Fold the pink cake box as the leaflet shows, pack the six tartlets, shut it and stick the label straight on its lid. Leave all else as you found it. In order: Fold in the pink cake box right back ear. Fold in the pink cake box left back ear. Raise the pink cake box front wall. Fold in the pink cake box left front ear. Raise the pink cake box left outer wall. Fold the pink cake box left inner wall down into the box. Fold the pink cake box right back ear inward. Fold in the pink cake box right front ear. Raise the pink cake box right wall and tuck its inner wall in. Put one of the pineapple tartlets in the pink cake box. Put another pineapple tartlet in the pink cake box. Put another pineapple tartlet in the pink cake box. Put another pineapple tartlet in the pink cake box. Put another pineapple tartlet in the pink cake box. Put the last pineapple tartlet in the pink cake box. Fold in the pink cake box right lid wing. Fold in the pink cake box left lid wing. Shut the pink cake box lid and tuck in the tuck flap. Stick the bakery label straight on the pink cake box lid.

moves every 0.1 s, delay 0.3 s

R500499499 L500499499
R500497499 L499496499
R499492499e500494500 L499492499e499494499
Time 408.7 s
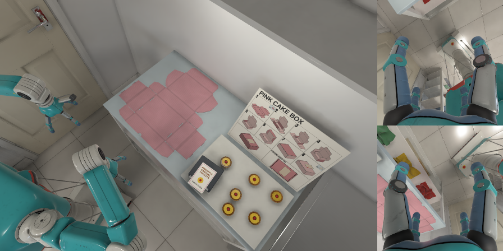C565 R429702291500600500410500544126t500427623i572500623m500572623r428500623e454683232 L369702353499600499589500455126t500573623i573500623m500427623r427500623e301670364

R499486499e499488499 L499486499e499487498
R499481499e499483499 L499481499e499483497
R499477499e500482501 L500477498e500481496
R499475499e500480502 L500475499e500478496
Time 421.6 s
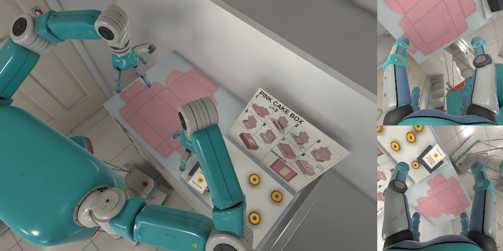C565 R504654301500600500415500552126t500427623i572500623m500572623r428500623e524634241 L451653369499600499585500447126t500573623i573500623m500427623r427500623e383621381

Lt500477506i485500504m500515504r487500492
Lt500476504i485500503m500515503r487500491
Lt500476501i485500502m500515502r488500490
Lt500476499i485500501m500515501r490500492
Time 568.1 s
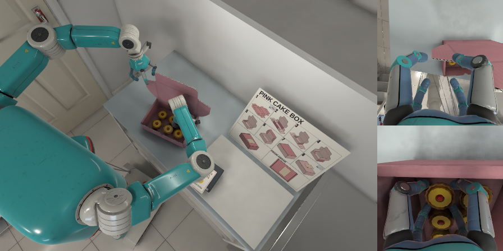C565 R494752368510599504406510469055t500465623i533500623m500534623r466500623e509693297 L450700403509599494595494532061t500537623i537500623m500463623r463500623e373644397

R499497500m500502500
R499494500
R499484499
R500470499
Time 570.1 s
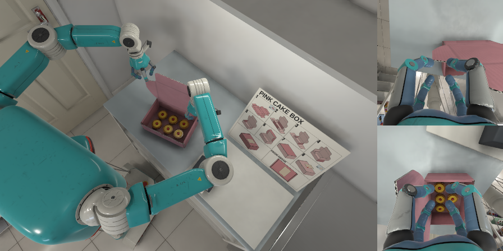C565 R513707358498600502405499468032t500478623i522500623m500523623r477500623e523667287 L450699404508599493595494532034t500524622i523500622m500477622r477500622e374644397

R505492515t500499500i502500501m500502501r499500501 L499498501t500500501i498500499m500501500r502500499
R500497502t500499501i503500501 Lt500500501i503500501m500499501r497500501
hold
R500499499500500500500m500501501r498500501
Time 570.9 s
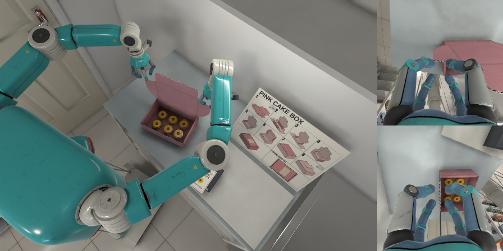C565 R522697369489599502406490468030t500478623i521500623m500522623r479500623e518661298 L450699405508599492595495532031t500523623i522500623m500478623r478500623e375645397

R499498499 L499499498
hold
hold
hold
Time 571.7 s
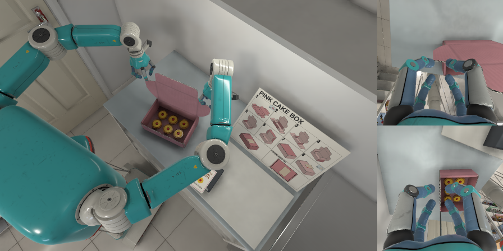C565 R521698369489599502406490468028t500479624i521500623m500521623r479500623e518662298 L450701405508599492595495532030t500522623i522500623m500478623r478500623e375645397

R497519499t500506500i495500500m500495500r505500500 L501519497t500495500i496500500m500505500r504500500
R497518499t500506500i495500500m500495500r505500500 L501518497t500495500i496500500m500505500r504500500
R498511499t500506500i494500500m500494500r506500500 L501511499t500495500i495500500m500505500r505500500
Rt500506500i494500500m500494500r506500500 Lt500495500i495500500m500505500r505500500
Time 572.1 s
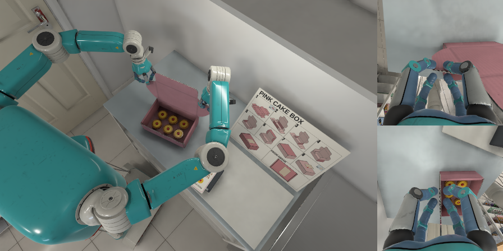C565 R520708370489599502406490468014t500487624i515500623m500515623r485500623e518667297 L451710404508599493595494531018t500515623i517500623m500484623r483500623e375650397

Rt500506500i494500500m500494500r506500500 L499498499t500495500i495500500m500505500r505500500
Rt500501499i499500499m500499499r506500499 Lt500495500i495500500m500505500r505500500
Ri499500499r507500499 Lt500500499i495500500m500506500r505500500
R499499499500502500500t500508495i490500495m500490495r509500495 L499499499500498500500i495500500m500501499r505500500
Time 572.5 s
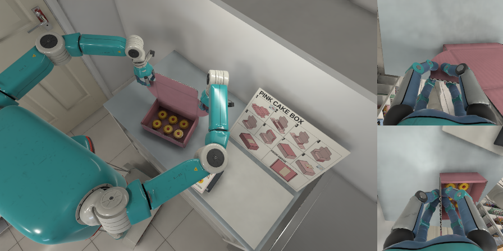C565 R520711370489599502406490468005t500493625i510500624m500511624r490500624e518669297 L451713404508599493595494531008t500510624i512500623m500489623r488500623e375652397

R496499496500511499500t500514493i482500491m500482491r515500491 L498499494500488500500t500499499i498500500m500503499r502500500
R493498492501521499500t500518490i477500486m500477486r520500486 L497499489501478500500t500491496i492500495m500509494r508500495
R491498491502527499500 L497499487501474500500t500487494i485500490m500517490r515500490
R491498491501528499500m500479487r519500487 L498499486500473499500t500485492i479500486m500521487r519500487
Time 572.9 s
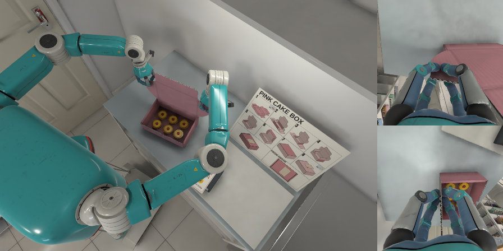C565 R519711369490599503404491475003t500493624i509500624m500510624r493500624e518670296 L451713403509599494592494539007t500510623i510500624m500490624r490500624e375651397

R490498492501527499500i480500487 L499498486500473499500m500519488
R489498492502527499500e505502488 L499498486501473499500m500518489
R488498493503527500500 L500499485502473498500
R486499493504527500500 L501500484502473497500
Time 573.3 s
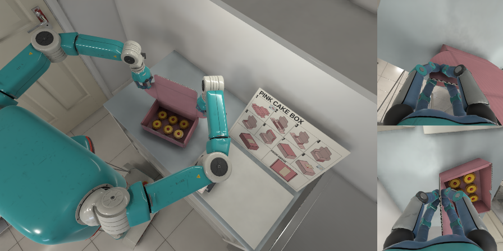C565 R516711365494600508401493515002t500493624i508500623m500509623r493500623e521672289 L450713398510599499569493572001t500507623i509500623m500493623r492500623e373649399

R486499493505527499500 L502500484503473497500
R486499494505527499500 L502501484503473497500
R485500495506527500500 L503502484503473496500
R485500496506527500500 L504502485503474496500
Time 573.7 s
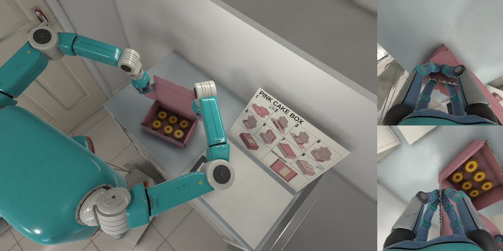C565 R512711362500599514416492553002t500493624i508500623m500509623r493500623e523674284 L450713393512599508534488593001t500507623i509500623m500493623r492500623e373645398

R485500497507527500500 L505502486503474495500
R486501497507526501500 L505503486503474494500
R486501497508525501500 L505504486504475493500
R486503496510523500500 L504506486505477493500
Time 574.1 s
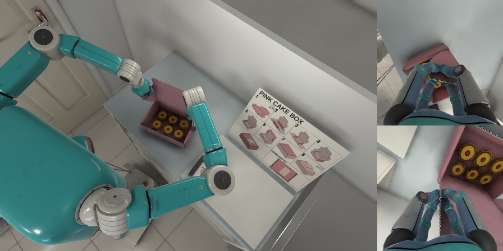C565 R506713360508597521444486582002t500493624i508500623m500508623r493500623e523678281 L452714387513597519494482598001t500507623i509500623m500493623r492500623e377643395

R486507491515516496500 L500511484510483491500i480501486m501517489r518501488
R487512487518509493500 L495515482516490490500i480501486m501517489r518501488
R489513486519504492500 L493517483517496490500i480501486m501517489r518501488
R492513487518501492500i480499487m500481488r519499487 L493518486516500491500i480501487m501517490r518501488e514510489
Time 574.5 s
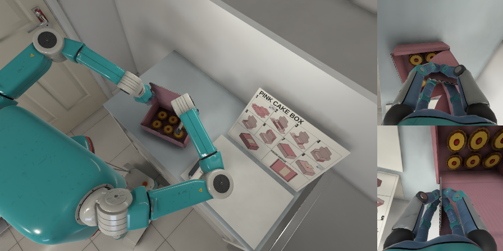C565 R501715358518593533472473592001t500493624i508500623m500508623r493500624e522683277 L453717381516593533460475588001t500507623i508500623m500493623r492500622e382642391

R493514488517499491500i480499487r519499487 L493518488517502492500i480501487m501517490r518501488e506544501
R493517487518497488500i480499487r519499487 L493521488520503492500i480501487m501517490r518501489
R493519487519496487500i480498487r519498487 L493523489521503492500i480501486m501517489r518501488e500573497
R496514488515495488500i480498487r519498487 L494517491518504494500i480501486m501517489r518501488e500553493
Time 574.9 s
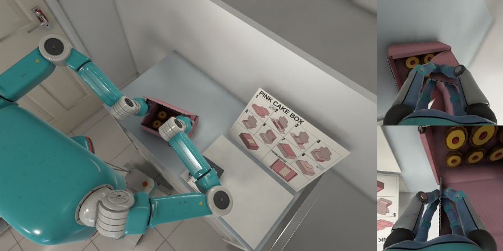C565 R498722352529578555471452583002t500493624i508500623m500508623r493500623e522691263 L451723375527578556453459579001t500507623i508500623m500493623r492500622e387649388

R498509491508495490500i480498487r519498487 L495512494513505498500i480502486m501517489r518502488e501527493
R500503496503495492500i480498487r519498487 L496506498508505502500i480502486m501517489r518502488
R501500498500495495500i480498487r519498487 L497502500504505504500i480502486m501517489r518502488
Ri480498487r519498487 Li481502486m501517489r518502488
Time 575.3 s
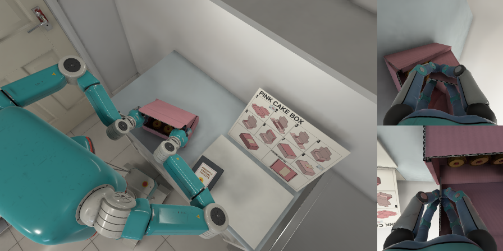C565 R496729348537559572457442569001t500493624i508500623m500508623r493500623e518698250 L448731372536559573453444568001t500507623i508500623m500493623r492500622e387671386

R499498500499499499500i480498487r519498487 Li481502487m501517489r518502488
Ri480498487r519498487 Li481502487m501517489r518502488
Ri480498487r519498487 Li481502487m501517489r518502488
Rt500513493i484498491m500485492r515498491 Li481502487m501517489r518502488
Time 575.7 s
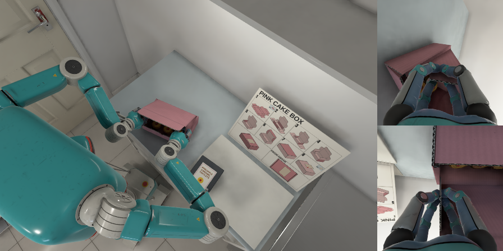C565 R497729348536557574451444567002t500493624i508500623m500508623r493500623e519697249 L448731372537557573458440568001t500507623i508500622m500493623r492500622e387670386

Rt500504497i494499497m500495497r505499497 Li481502487m501517489r518502488
Rt500499500i501500500m500501500r499500500 Li481502487m501517489r518502488
Rt500498500i502500500m500502500r498500500 Li481502487m501517489r518502488
Rt500497500i503500500m500503500r497500500 Li481502487m501517489r518502488
Rt500496499i504500499m500504499r496500499 Li481502487m501517490r518502489
Rt500487499i512500499m500512499r488500499 Li481502487m501517490r518502489
R500498499t500482498i518500499m500519499r478500498 Li481502487m501517490r518502489
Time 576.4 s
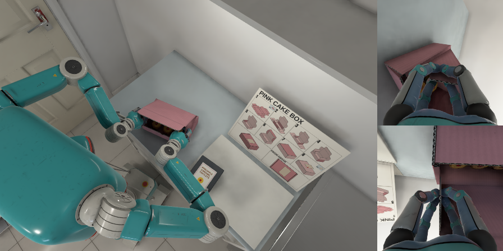C565 R497729348536558573451445567007t500490625i511500624m500511624r490500624e519697249 L448731372537557573458441568001t500507623i508500622m500493623r492500622e387670386

Rt500478499i524500500m500525500r475500499 Li481502487m502517489r518502488
Rt500476499i527500500m500527500r473500500 Li481502487m502517489r518502488
Rt500474500i528500500m500528500r473500501 Li481502487m502517489r518502488
Rt500474500i529500499m500535498r472500500 Li481502487m502517490r518502488
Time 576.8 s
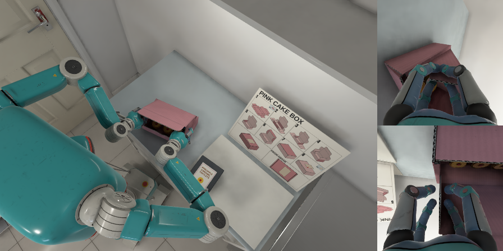C565 R497729348536557574451445567040t500473623i526500623m500527623r473500622e519697249 L448731372537557573458440568001t500507623i508500622m500492623r492500623e387670386

Rt500471500i529500499m500542494r472500500 Li481502487m502517490r518502488
Ri520500500m500537493r480500500 Li481502487m502517490r518503489
Rt500489500i514500499m500531489r486500499 L499501499i481503487m502517490r517503489
Rt500495500i513500498 Li481503487m502517490r517503489
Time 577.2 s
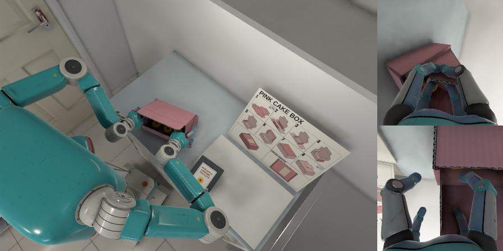C565 R497729348536558573451445567106t500440624i559500624m500560624r441500624e519697249 L448731372537557573458440568001t500508623i508500622m500492623r492500622e387670386

Rt500497500i514500496m500527486 Li481503487m502517490r517503489
Ri514500495m500528485 Li481503487m502517490r517503489
Rt500500499i513500494m500529484 Li481503487m502517490r517503489
Rt500501500i514500493m500530482 Li481503487m502516490r517503489
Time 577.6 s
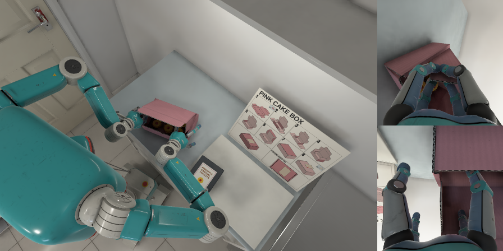C565 R497729348536558573452445568125t500427623i567500626m500566626r427500623e519697249 L447730373537557573457440568001t500508623i508500622m500493623r492500622e387670386

Ri515500492m500531481 Li481503487m502516490r517503489
R498497499i516500492m500532481 Li481503487m502516490r517503489
R498496497i517500491m500533480 Li481503487m502516491r517503489
R496493493502498501500i518500491m500533480 Li481503487m502516491r517503489
R495491489502496502500i518500490m500534478 Li481503487m502516491r517503489
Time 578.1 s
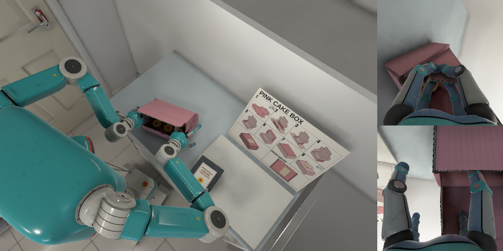C565 R497729347536558573452445568126t500427623i567500626m500567625r427500623e519697249 L447730373537557574457440568001t500508623i508500622m500493623r492500622e387670386

R495489486503494503500i519500490m500535477e505482482 Li481503487m502516491r517503489
R495488485503493504500m500536476 Lt500485491i482500488m500519487
R496488486504492505500i518500491m500532477 L499506498
R500489486503491506500i517500491
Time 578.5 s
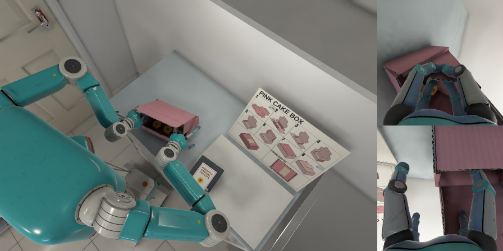C565 R495727343531558575451442565126t500427623i570500624m500572625r427500623e520693244 L448730373538556573457441568002t500508624i508500622m500493623r493500622e387670386

R518491483498493507500i517500491
R536489481492497507500i515500491m500529478
R540480486487501507500
R536470495483505507500m500521483
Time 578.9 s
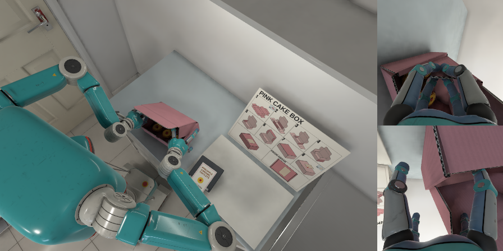C565 R495724337517560578450437559126t500427623i572500624m500578621r427500623e523680234 L449729372540556573457441569003t500509624i509500623m500492623r493500622e387670386

R531460503480508507500i523500488m500516487
R527454505479511508500i530500486m500510492
R520450509478512510500i535500484m500506496
R499506498505499500500i538500482m500502500 L499500500500500500500
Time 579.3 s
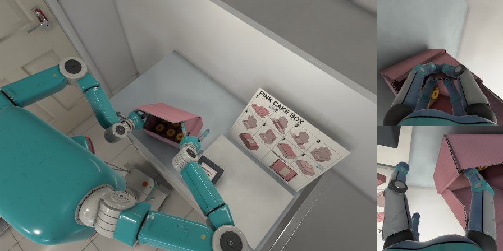C565 R506715336515578560452453574126t500427623i558500627m500589613r427500623e526660238 L451727370542556572456443570005t500509624i507500622m500490623r493500622e388669385

Ri499500501m500486511
Ri486500509m500480514 L505492493
Ri482500510m500479512 Lt500487492m500521487r519500487
Ri488500506m500481509
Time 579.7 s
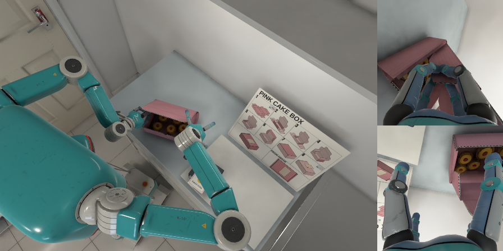C565 R507713337517581556451458577126t500427623i591500613m500593611r427500623e527659241 L451727371543555571456444570003t500507623i507500622m500491623r492500623e388669385

Rm500485506
Rm500489504
R502498498m500492503
R508495501m500494502
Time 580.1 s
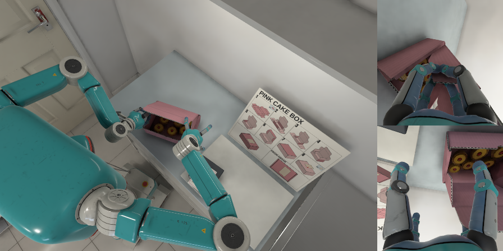C565 R506713337516581557452456576126t500428623i574500623m500572623r427500623e527659240 L452727370542556571456444570002t500507623i507500622m500491624r492500623e388669385

R517492501
R524492497m500498501
R525489496498501500500m500503499 L498498500
R521483499494502502500m500506498 L496499502
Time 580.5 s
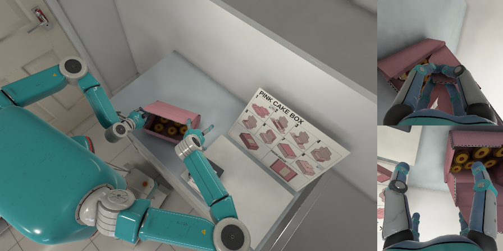C565 R510712337516581557452456576125t500428623i573500623m500566625r427500623e527657239 L451727370542555572456443570002t500507623i507500622m500491624r492500623e388669385

R510474508488503504500m500506498 L495500503
R497465516482505506500 L494500504500500500500
R485464521480506507500 L494501505
R477470523482505506500 L495501504t500488493i482501489m500520488r520501486
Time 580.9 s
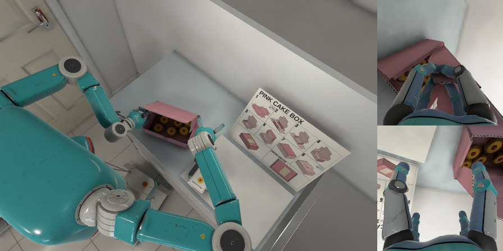C565 R519705337515586548456462581126t500428623i573500623m500570624r427500623e527653241 L450727371543555572456443570002t500507623i507500621m500491624r491500623e387669386

R470480523485503505500 L496502502
R464489523489501504500 L497504501
R460495524493500503500 L497505501
R459497524494500503500 L498506500
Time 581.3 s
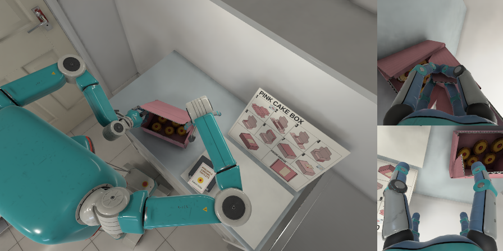C565 R510693346509597522464482591126t500428623i573500623m500572624r427500623e528654267 L448728372542555572457443570002t500507623i507500622m500491624r491500623e386669388

R460498524494500503500 L498505499
R460499523494500503500 L499502500
R459501523494500503500
R459505522495500502500e478501539
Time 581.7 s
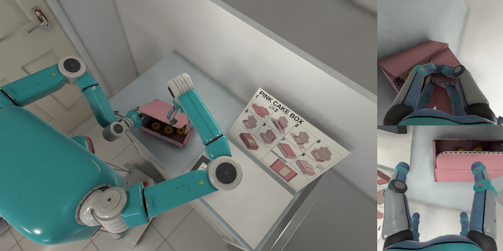C565 R492692356504599511464491593126t500428623i573500623m500572624r427500623e523655288 L448730372543555572457443570002t500507623i507500622m500491624r492500622e386671387

R460508521495500502500e476501537 Li482501488m500519488r520501487
R460509520496500502500
R469506515497500502500
R485501507 Li482501488r520501487
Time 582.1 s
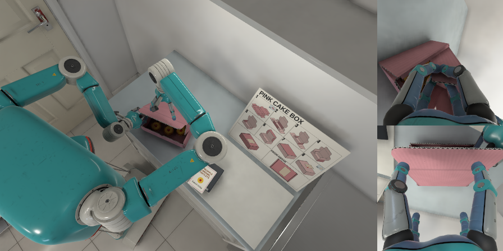C565 R474694366501600502465498593126t500428623i573500623m500572624r427500623e513655306 L448730372543555572456443570002t500507623i507500622m500491624r492500622e386671387

Li481501488r520501487
Lt500489493i481501487r520501486
Li481501487r520501486
Li481501487r520501486
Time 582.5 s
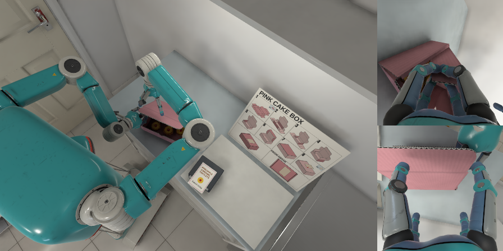C565 R466696370499600499465500594126t500428623i573500623m500572624r427500623e507657312 L448730373542555572456443570002t500507623i507500622m500491624r492500622e386671387

Lt500489494i481501487r520501487
R501499500 Li481501487r520501487
Li481502487r520502487
R500498500 Li481502487r520502487
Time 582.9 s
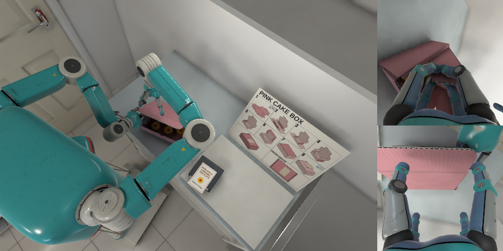C565 R466696370499600500465500594126t500428623i573500623m500572624r427500623e508657312 L448730373542555572456443570002t500507623i507500622m500491624r492500622e386671387

Li481502486r520502486
Li481502486r520502486
R499500499 Li481502486r520502486
R499507498500501499500 Li481502486r520502486
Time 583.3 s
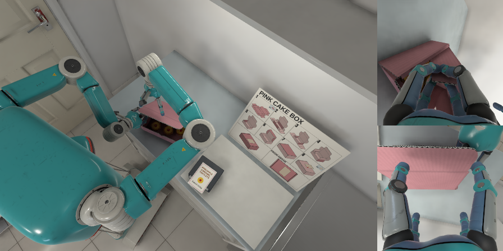C565 R466696370499600500465500594126t500428623i573500623m500572624r427500623e508657312 L448730373543555572456443570002t500507623i507500622m500491624r492500622e386671387

R500514496500502499500 Li481502486r520502486
R500514497 Li481502486r520502486
R500510499 Li481502486r520502486
R499505499 Li481502486r520502486
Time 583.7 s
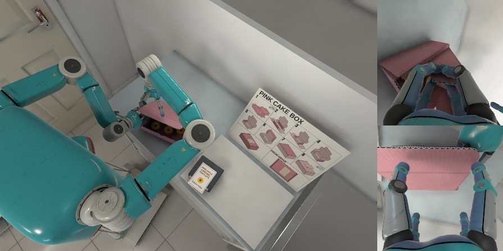C565 R466700369500600499466500594126t500428623i573500623m500572624r427500623e508659312 L448731373543555572456443570002t500507623i507500622m500491624r492500622e386671387

Li480502487r520502487
Li480502486r520502486
Li480502486r520502486
Lt500492495i485502490m500514491r516502490
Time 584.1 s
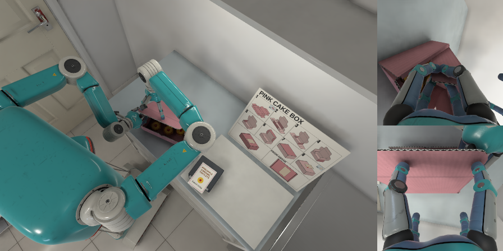C565 R466703369500600500466500594126t500428623i573500623m500572624r427500623e508660311 L448731373542555572456443570002t500507623i507500622m500491624r492500622e386671387

Lt500497498i495501497m500505497r506501497
Lt500501500i501500500m500499500r499500500
Lt500502500i502500500m500498500r498500500
Lt500503500i504500500m500497500r497500500
